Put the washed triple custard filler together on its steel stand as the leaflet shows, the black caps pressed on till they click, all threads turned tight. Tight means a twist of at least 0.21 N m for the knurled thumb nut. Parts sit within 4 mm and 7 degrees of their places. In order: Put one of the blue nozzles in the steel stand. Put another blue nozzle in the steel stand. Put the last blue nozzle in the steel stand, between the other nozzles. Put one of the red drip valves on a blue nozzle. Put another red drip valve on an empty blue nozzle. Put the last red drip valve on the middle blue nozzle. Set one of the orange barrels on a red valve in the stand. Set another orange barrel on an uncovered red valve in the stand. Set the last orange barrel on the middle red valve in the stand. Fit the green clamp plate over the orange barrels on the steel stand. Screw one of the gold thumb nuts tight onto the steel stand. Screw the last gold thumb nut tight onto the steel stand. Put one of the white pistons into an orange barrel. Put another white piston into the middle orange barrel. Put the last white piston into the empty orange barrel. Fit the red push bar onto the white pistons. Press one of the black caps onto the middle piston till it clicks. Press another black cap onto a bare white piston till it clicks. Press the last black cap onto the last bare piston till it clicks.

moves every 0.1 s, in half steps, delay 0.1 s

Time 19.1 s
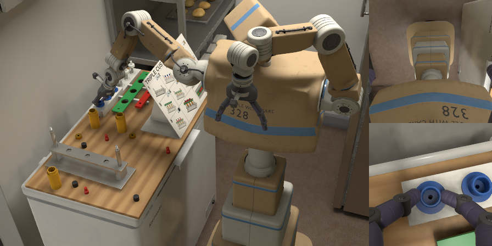C539 R390827705456583533560500580020t500482646i500518646e448718680 L534740546500600500407500536126t500575646i500426647e596681569

R499428496e524456493
R486438479500494500500
R470456457500486500500
R455474435500478500500
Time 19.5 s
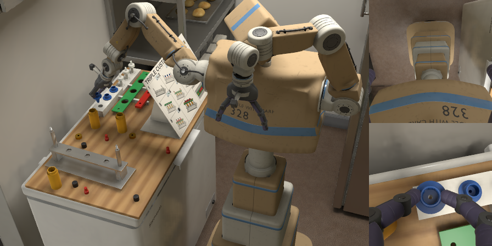C539 R387815700454583531556500583020t500482646i500518646e451710677 L534740546500600500407500536126t500575646i500426647e596681569

R445484421500474500500
R448488409500472500500
R457488405500472500500
R466488401500470500500e481506484
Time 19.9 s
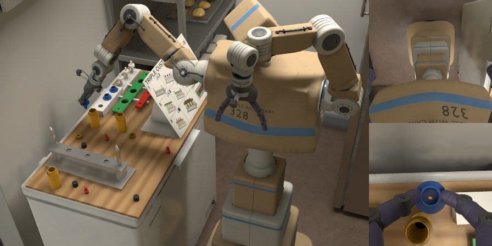C539 R376813682450584522539499592020t500482646i500518646e446710672 L534740545500600500407500536126t500575646i500426647e596681569

R475488396498470502500
R487488397498472502500
R496488395500472500500
R504488395500472500500
